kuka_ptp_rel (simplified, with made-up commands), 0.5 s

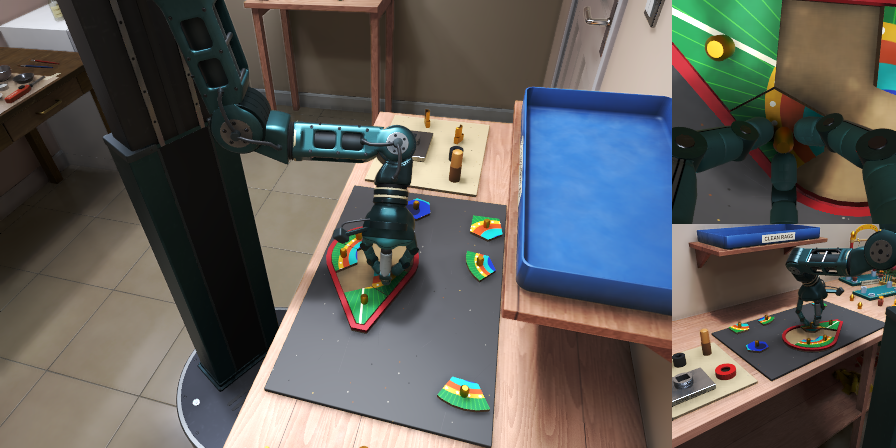R joints -44 2 82 -42 -91 -81, 343 143 41, 1 -4 -100, -59 81 -4, 19, tips 0 -18 152, 15 9 152, -16 9 151. Torso joints 836. Base. Camera 763 -339 723, -57 49 -66, 69 72 -6

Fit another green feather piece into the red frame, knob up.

PTP_REL {A1 -0.16, A2 -0.49, A3 4.35, A4 -0.12, A5 -2.98, A6 -2.46}
GRIP(21.5)
SET_thumb({thumb_x 0.0, thumb_y -0.1, thumb_z 1.2})
SET_index({index_x 0.7, index_y 0.5, index_z 1.0})
SET_middle({middle_x -0.1, middle_y -0.4, middle_z 1.1})
